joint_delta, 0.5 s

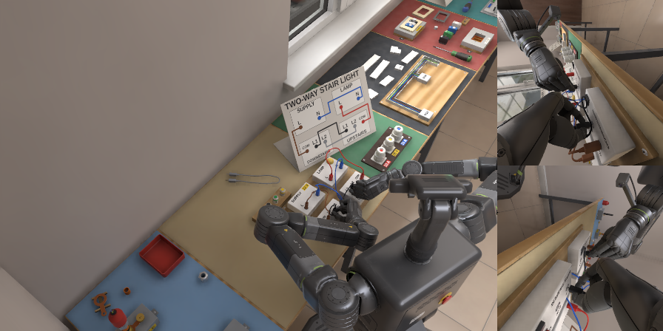R joints 58 80 -81 123 132 -18 -140, 410 -200 70, 80 31 -52, -38 93 -3, 0, tips 15 37 124, 17 58 125, 7 45 63, -10 43 56, -22 42 51. L joints 82 2 -112 124 7 -98 43, 361 -80 70, 76 28 -59, -38 93 -5, 0, tips 13 -37 124, 17 -58 126, 7 -45 63, -10 -43 56, -22 -42 51. Torso joints 273. Base. Camera -217 588 1379, 55 -30 -78, -51 -86 -3

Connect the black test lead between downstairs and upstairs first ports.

R640458434474324364826500t500499500i500501500m500500500r500500500l500500500 L503567578507617610498500t500501500i500499500m500500500r500500500l500500500 T501
